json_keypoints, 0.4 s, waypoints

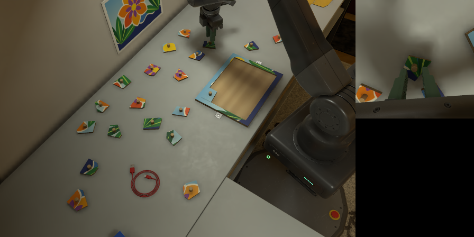R -38 -612 49, 0 0 -100, 26 97 0, 24. Base. Camera 653 114 937, -30 -47 -83, -77 63 -8
{"arm": {"points": [-37.9, -611.9, 169.5, -43.2, -633.1, 49.4, -31.9, -590.5, 49.5]}, "base": [0.0, 0.0, 0.000]}

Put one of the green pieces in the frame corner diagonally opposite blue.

{"arm": {"points": [-37.2, -612.4, 141.8, -42.5, -633.5, 21.8, -31.2, -590.9, 21.9]}, "base": [-0.1, 0.1, 0.000]}
